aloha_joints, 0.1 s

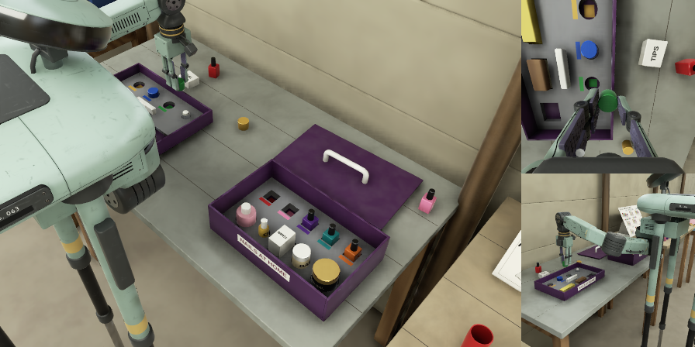R joints -97 103 76 104 75 99 77, 575 327 102, 1 1 -100, 100 7 1, 30. Torso joints 572. Base. Camera -52 -684 914, 48 51 -71, 74 -68 1
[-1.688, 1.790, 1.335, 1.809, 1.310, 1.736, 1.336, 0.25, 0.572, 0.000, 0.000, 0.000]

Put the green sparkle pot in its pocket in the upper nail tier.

[-1.772, 1.768, 1.329, 1.871, 1.311, 1.739, 1.361, 0.21, 0.572, 0.000, 0.000, 0.000]
